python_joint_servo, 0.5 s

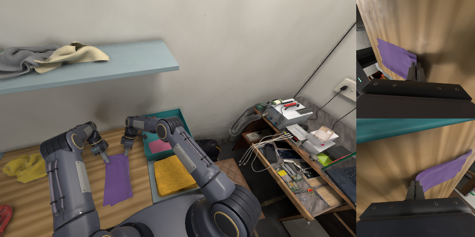R joints -22 90 6 39 8 68 -63, 519 183 823, -34 42 -84, -93 0 38, 2. L joints 11 74 -14 46 -1 90 81, 511 295 812, -55 -21 -81, 83 0 -56, 2. Torso joints 559. Base. Camera 51 -20 1573, 65 -19 -73, -28 -96 0
right.servo_j([-0.386, 1.566, 0.103, 0.675, 0.142, 1.180, -1.092])
right.gripper.move(0.002)
left.servo_j([0.201, 1.295, -0.241, 0.808, -0.025, 1.573, 1.413])
left.gripper.move(0.002)
torso.move(0.559)
base.move(0.000, 0.000, 0.000)

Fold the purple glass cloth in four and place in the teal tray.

right.servo_j([-0.385, 1.565, 0.101, 0.674, 0.141, 1.183, -1.095])
right.gripper.move(0.000)
left.servo_j([0.201, 1.293, -0.240, 0.807, -0.025, 1.578, 1.413])
left.gripper.move(0.015)
